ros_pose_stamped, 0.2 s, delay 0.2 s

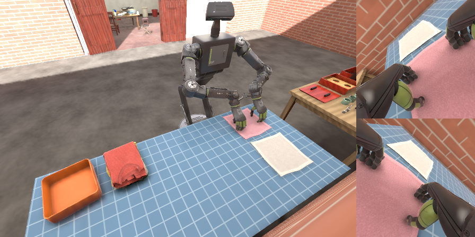R 519 -58 796, 1 0 -100, 100 2 1, 54, tips 15 13 123, 20 82 123, 4 82 124, -12 78 122, -28 79 110. L 513 107 796, 0 1 -100, -100 -2 0, 52, tips 15 -13 123, 21 -81 124, 4 -81 124, -12 -78 122, -27 -79 110. Base. Camera 1078 -784 1607, -67 31 -68, 42 91 0
right_pose: {position: {x: 0.5186, y: -0.0580, z: 0.7958}, orientation: {x: 0.700, y: 0.714, z: 0.002, w: 0.002}}
right_gripper: {position: 0.0543}
right_thumb: {thumb_x: 0.0151, thumb_y: 0.0126, thumb_z: 0.1234}
right_index: {index_x: 0.0203, index_y: 0.0821, index_z: 0.1234}
right_middle: {middle_x: 0.0044, middle_y: 0.0817, middle_z: 0.1237}
right_ring: {ring_x: -0.0125, ring_y: 0.0785, ring_z: 0.1218}
right_little: {little_x: -0.0278, little_y: 0.0790, little_z: 0.1101}
left_pose: {position: {x: 0.5132, y: 0.1074, z: 0.7957}, orientation: {x: -0.714, y: 0.700, z: 0.002, w: 0.002}}
left_gripper: {position: 0.0523}
left_thumb: {thumb_x: 0.0149, thumb_y: -0.0134, thumb_z: 0.1234}
left_index: {index_x: 0.0211, index_y: -0.0807, index_z: 0.1242}
left_middle: {middle_x: 0.0043, middle_y: -0.0807, middle_z: 0.1240}
left_ring: {ring_x: -0.0125, ring_y: -0.0785, ring_z: 0.1217}
left_little: {little_x: -0.0275, little_y: -0.0790, little_z: 0.1101}
base: {forward: 0.0000, left: 0.0000, turn_left: 0.000}

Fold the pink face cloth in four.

right_pose: {position: {x: 0.5178, y: -0.0583, z: 0.7929}, orientation: {x: 0.700, y: 0.714, z: 0.001, w: 0.002}}
right_gripper: {position: 0.0294}
right_thumb: {thumb_x: 0.0162, thumb_y: 0.0359, thumb_z: 0.1200}
right_index: {index_x: 0.0211, index_y: 0.0700, index_z: 0.1241}
right_middle: {middle_x: 0.0038, middle_y: 0.0773, middle_z: 0.1238}
right_ring: {ring_x: -0.0125, ring_y: 0.0765, ring_z: 0.1218}
right_little: {little_x: -0.0278, little_y: 0.0790, little_z: 0.1091}
left_pose: {position: {x: 0.5125, y: 0.1085, z: 0.7927}, orientation: {x: -0.715, y: 0.699, z: 0.004, w: 0.002}}
left_gripper: {position: 0.0357}
left_thumb: {thumb_x: 0.0165, thumb_y: -0.0316, thumb_z: 0.1217}
left_index: {index_x: 0.0206, index_y: -0.0715, index_z: 0.1248}
left_middle: {middle_x: 0.0044, middle_y: -0.0785, middle_z: 0.1249}
left_ring: {ring_x: -0.0124, ring_y: -0.0768, ring_z: 0.1214}
left_little: {little_x: -0.0274, little_y: -0.0789, little_z: 0.1088}
